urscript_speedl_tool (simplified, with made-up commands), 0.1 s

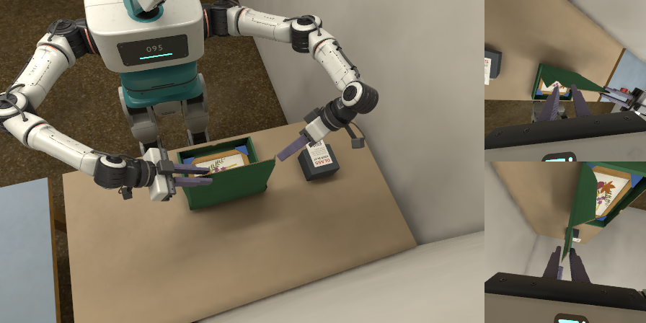R -24 803 303, 80 56 20, -29 7 95, 22. L 200 760 365, -45 88 -13, -62 -42 -66, 30. Base. Camera 1959, 9 91 40, 100 -10 0

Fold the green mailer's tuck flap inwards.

right: speedl(in_tool([0.000, 0.002, 0.046, 0.00, 0.00, 0.00]), a=5)
right: rq_move(211)
left: speedl(in_tool([0.000, 0.000, 0.000, 0.00, 0.00, 0.00]), a=5)
left: rq_move(134)
set_base([0.000, 0.000, 0.00])
